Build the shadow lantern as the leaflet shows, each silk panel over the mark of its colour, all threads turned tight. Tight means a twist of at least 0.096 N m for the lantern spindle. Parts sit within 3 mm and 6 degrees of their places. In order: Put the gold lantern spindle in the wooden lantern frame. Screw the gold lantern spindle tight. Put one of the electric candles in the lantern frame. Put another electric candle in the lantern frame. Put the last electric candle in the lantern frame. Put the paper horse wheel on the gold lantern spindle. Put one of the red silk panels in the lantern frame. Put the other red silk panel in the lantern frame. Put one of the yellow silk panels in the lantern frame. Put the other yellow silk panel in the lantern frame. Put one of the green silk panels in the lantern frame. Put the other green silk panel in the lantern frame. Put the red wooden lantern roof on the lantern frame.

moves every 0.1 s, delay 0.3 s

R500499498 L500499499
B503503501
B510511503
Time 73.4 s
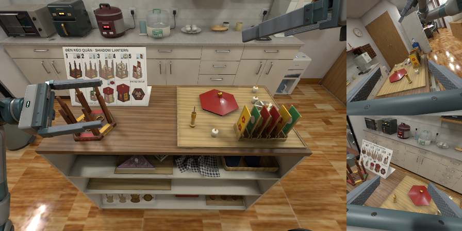C544 R552530348459550576589505544128e648546303 L447572337596507527523532408128e378630263 E488545

R498499500 B520522505
B530532507
B537540509
R495499501 B541545510
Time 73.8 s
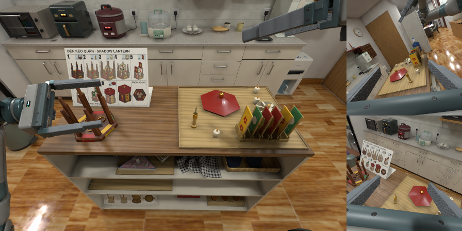C544 R552530349459549576589506544128e646546304 L447572338596508527523532408128e376630264 E488545

B541546510
B539543510
L502498496 B535538509
B528530508
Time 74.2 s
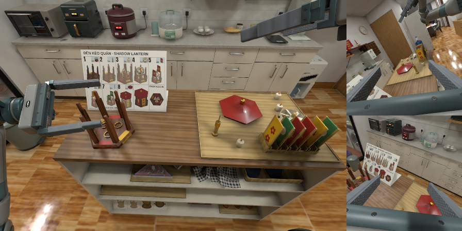C545 R552530349459550576589505544128e648546302 L447572337596507527523531408128e378630262 E488545

B519520505
B509509503
hold
hold
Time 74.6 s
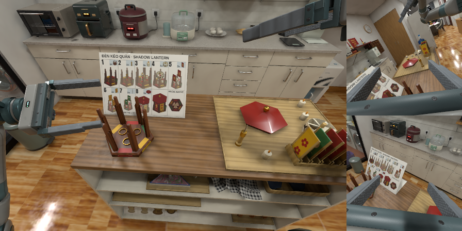C545 R553530348459550576590505544128e650546301 L448572337596507527523531408128e379630261 E488545

hold
hold
hold
hold
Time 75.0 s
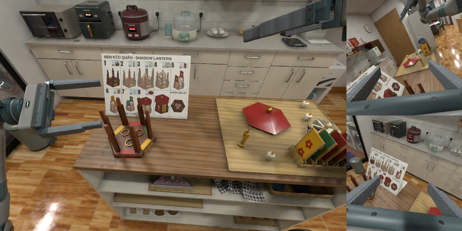C544 R552530348459550576589506544128e647546303 L447572337596507527523532408128e377630263 E488545

hold
hold
hold
hold
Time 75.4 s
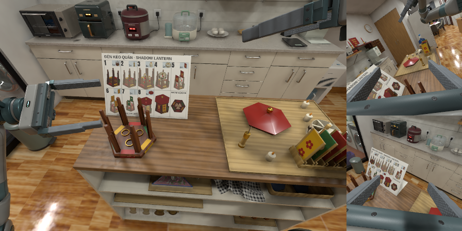C544 R552530348459550576589506544128e648546302 L447572337596507527523532408128e378630262 E488545

hold
E494500
E474500
E450500
E436500
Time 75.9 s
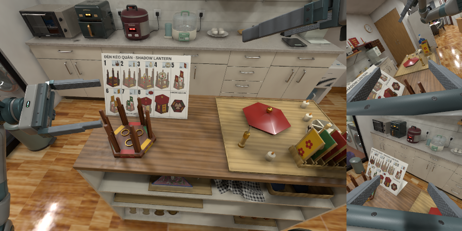C544 R552530349459550576589506545128e648546303 L447572337596507527524532408128e378630262 E488545

E444500
hold
hold
hold
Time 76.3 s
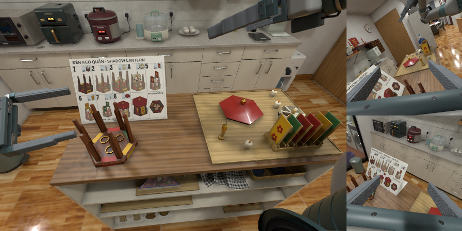C544 R525530357443550565577506563128e628546333 L425572323588507547543532415128e374630235 E476545

hold
hold
hold
hold
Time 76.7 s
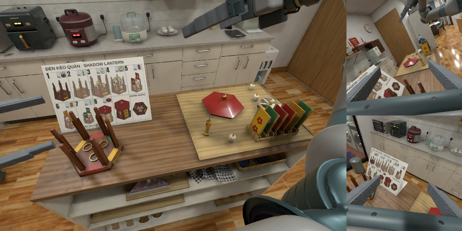C544 R518530358440550562574506567128e622546341 L420572319585507552548532418128e373630228 E472545

R497504497499499498460 L493499495500498500500
R494510496497498496460 L485499492500496500500
R491521496495497492460 L474499487500493500500
R492532497492496489472 L464499482500490500500
R496543500490494485500 L456499477500488500500
R503550502488493483500 L452499474500486500500
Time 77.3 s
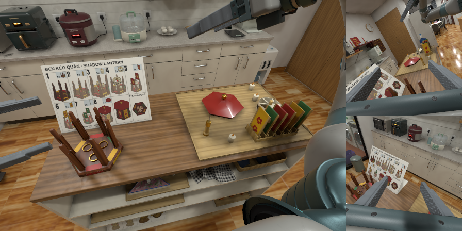C544 R516533358440553560573505568070e620546342 L416572317583507555550531420128e372630225 E472545

R512555505487493481500 L450499472501485500500
R519556507486493481500 L449499471501485500500e498500456
R525557509486493480500 L449499469500485500500e500500458
R529557511486492480500 L450499468500485500500
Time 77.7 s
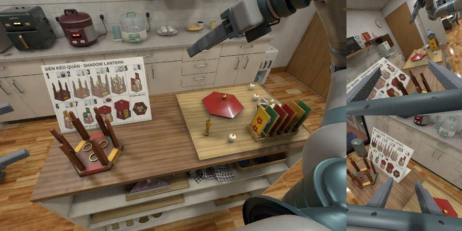C544 R516547359447569549569501573060e619549344 L402572310575507566561531428128e370630211 E472545

R531559512487492480500 L450499467500485500500
R531559511487492480500 L451499466500485500500
R529560509487493481500 L451499465500485500500
R525561506486493481500 L452500464500485500500
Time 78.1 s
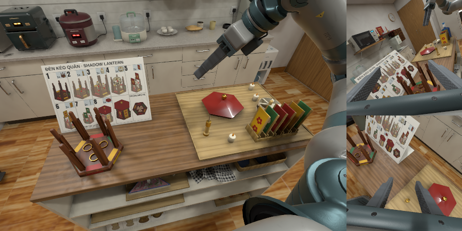C544 R524566363460586533562498578060e622554341 L386572301563507578573532439128e370630198 E472545

R521563504486493480500 L453500463500485500500
R517563502487492480500 L454500462500485500500
R513559500488493481500e483519514 L454499461500485500500
R510553498489494483500e481516514 L455499460500485500500
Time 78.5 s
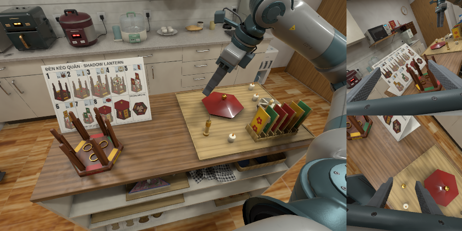C544 R532585365477596517555498584060e622559341 L371572290549507587582532452128e372630186 E472545

R507542497492495487500e485510511 L458499461500486500500
R505531497494496490500e490504508 L462499463500487500500
R504519498e493500505 L469500469500489500500
L476499475500491500500
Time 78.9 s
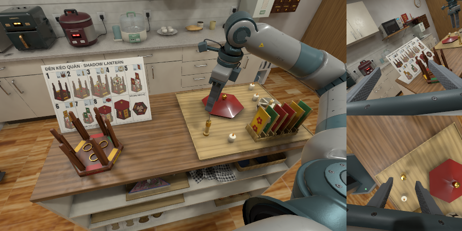C544 R536603366495600503549500587060e617564345 L357572278534507594588531465128e376630176 E472545

L485500484
hold
hold
hold
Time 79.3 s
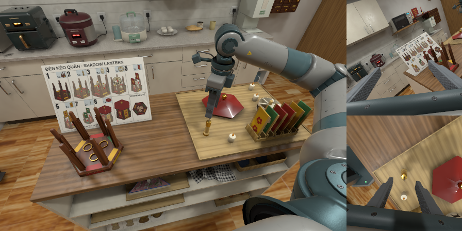C544 R537607365500600500547500589060e616564346 L348572270524507597592531475128e378630172 E472545

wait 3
L501498498
R501498498
hold
hold
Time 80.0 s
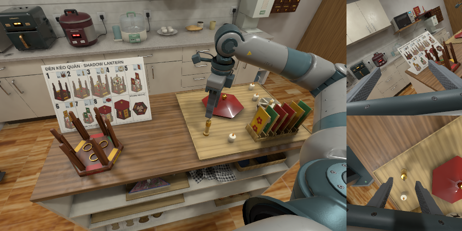C544 R537607365500600500547500589060e616564346 L347572269523507597592531476128e378630171 E472545

hold
L501499499
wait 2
R500504499500500500478
R500510499
R500519499
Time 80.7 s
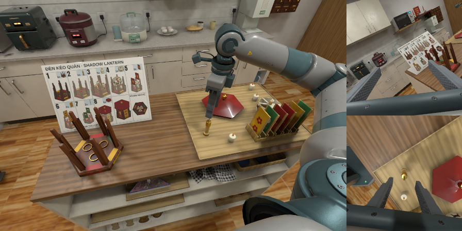C544 R537607365500600500547500588060e616563346 L347572269523507597592531476128e378630171 E472545

R501526499
R501531499
R501534499
R501534499 L501499499
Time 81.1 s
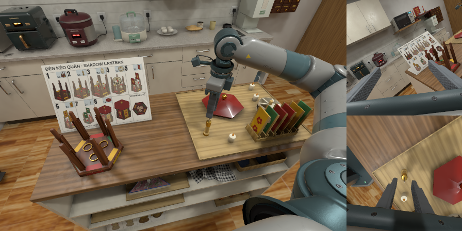C544 R537612365500600500547500589038e617565345 L347572269523507597592531476128e378630171 E472545

R501533499
R500528499
R500521499
R500513499500500500500
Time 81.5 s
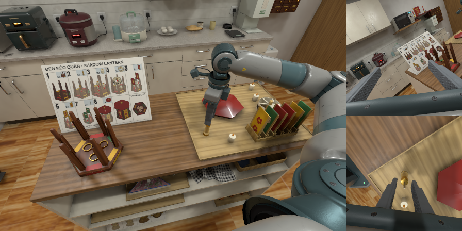C544 R537623365500600500547500589038e618569344 L347572269524507597592531475128e378630171 E472545

hold
hold
hold
R501499499500500500478
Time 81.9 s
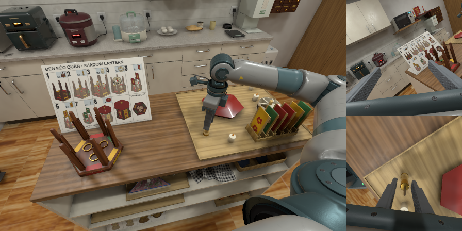C544 R537628365500600500547500588038e618571343 L347572269523507597592531476128e378630171 E472545

hold
hold
hold
hold
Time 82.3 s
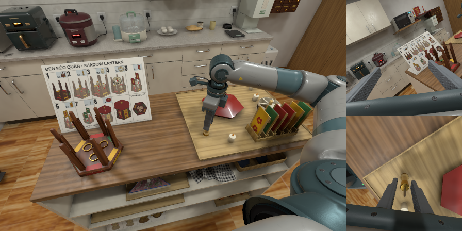C544 R537628365500600500547500588021e618571343 L347572269523507597592531476128e378630171 E472545

R501499500500500500494
hold
hold
R500499499
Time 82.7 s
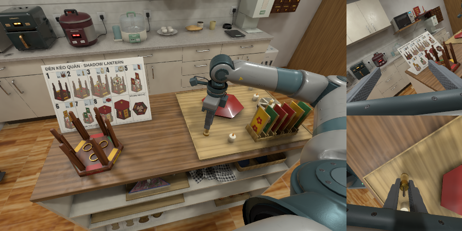C544 R537628365500600500547500588021e618571343 L347572269523507597592531476128e378630171 E472545

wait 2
R500492499
R500482499500499501500
R497466499500495501500
R493453498500490500500
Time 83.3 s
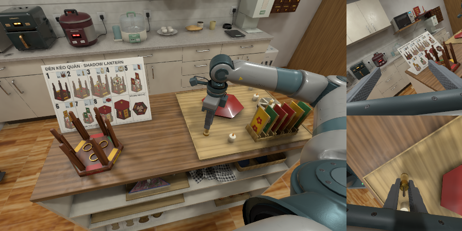C544 R537628365501600500547500588021e618571343 L347572269523507597592531476128e378630171 E472545

R483442495500484500500e478483520
R471439493500481499500e468474528
R457443490500479499500e457466534
R446451488500479499500e448458536 Le500500500
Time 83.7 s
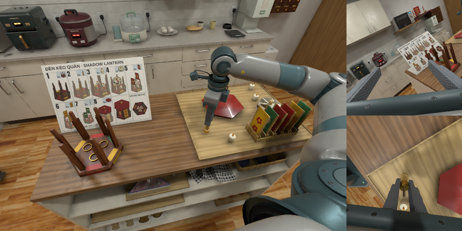C544 R535618365500600500541500591021e615567346 L347572269523507597592531476128e378630171 E472545

R437460486500480500500e442456535 Le500500501
R432468485500481500500e436456532
R430474484500482500500e434459528
R428478484500482501500e429465524
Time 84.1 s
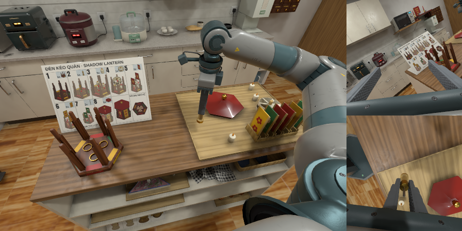C544 R522601362501600500520500598021e600556356 L347572269523507597592531476128e378630171 E472545

R428479483500482501500e429465519
R427479484500482501500e427469515
R428479484500483501500e426474511
R427480484500483501500e423479507
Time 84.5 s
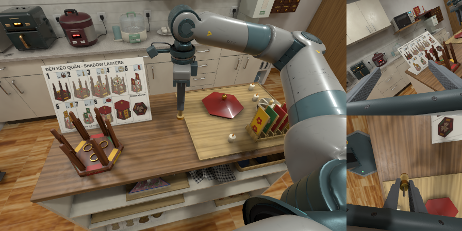C544 R500593358501600500500500600021e579544365 L347572268523507597592531476128e379630171 E472545

R427480484500483501500e424482503
R427480483500482501500e426474497
R428480484501482501500e427472492
R428480484501482501500e427475488
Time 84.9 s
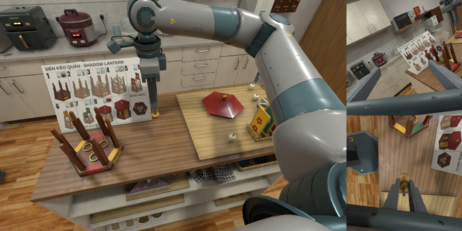C544 R477587353501600500481501598021e556536367 L347572268523507597592531476128e379630171 E472545

R428480484501482501500
R428481484500482501500
R427483484500482501500
R428489484500481501500
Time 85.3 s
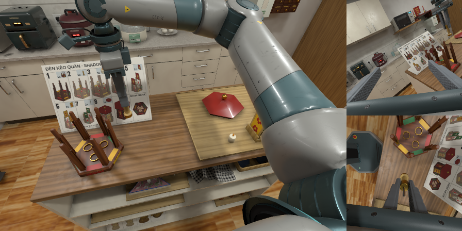C544 R454581348501600500463501593021e533528364 L348572268523507597592531476128e379630171 E472545

R437506486501480501500
R450526489501481501500
R469545493501486501500
R485558497
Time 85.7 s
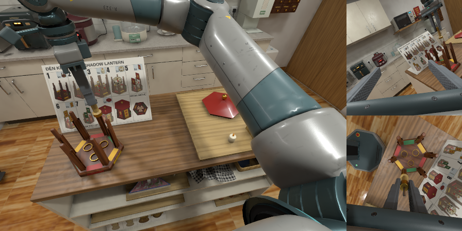C544 R431577343501600499445501583021e510526357 L348572268523507597592531476128e379630171 E472545

R495566500
R500568500
R502566499
R502561498
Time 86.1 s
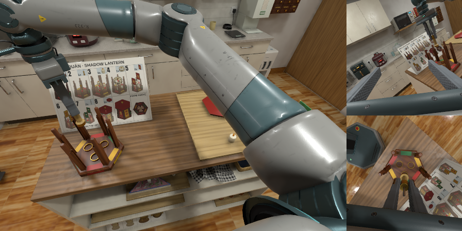C544 R421590341501600500433500574021e503535356 L348572269523507597592531476128e380630171 E472545

R502550498
R502538499
R502522500
R501511500
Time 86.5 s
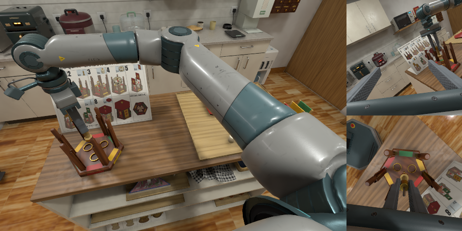C544 R420611341501600500433500574021e503547358 L348572268524507597592531475128e379630171 E472545

R501503500
hold
hold
hold
